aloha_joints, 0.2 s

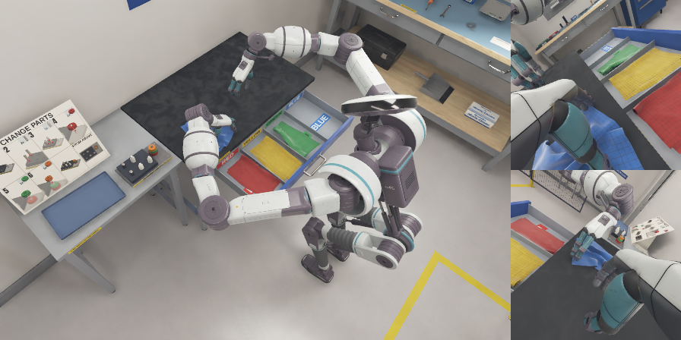R joints 132 33 -92 79 122 -66 -49, 825 -25 930, 0 1 -100, -1 100 1, 57, tips 21 19 153, 30 96 154, 6 97 154. L joints 108 53 -67 95 111 -78 -57, 732 208 843, 0 0 -100, 9 100 0, 119, tips 21 14 152, 30 -130 153, 6 -131 154. Torso joints 281. Base. Camera -5 928 2158, 31 -44 -84, -75 -66 7
[1.888, 0.920, -1.178, 1.657, 1.931, -1.357, -0.991, 1.00, 0.021, 0.014, 0.152, 0.030, -0.130, 0.153, 0.006, -0.131, 0.154, 2.306, 0.570, -1.605, 1.387, 2.132, -1.146, -0.857, 0.48, 0.021, 0.019, 0.153, 0.030, 0.096, 0.154, 0.006, 0.097, 0.154, 0.281, 0.000, 0.000, 0.000]

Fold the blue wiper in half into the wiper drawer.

[1.887, 0.918, -1.178, 1.660, 1.930, -1.355, -0.987, 1.00, 0.021, 0.014, 0.152, 0.030, -0.130, 0.153, 0.006, -0.130, 0.154, 2.306, 0.570, -1.605, 1.388, 2.132, -1.146, -0.857, 0.48, 0.021, 0.019, 0.153, 0.030, 0.097, 0.154, 0.006, 0.097, 0.154, 0.281, 0.000, 0.000, 0.000]
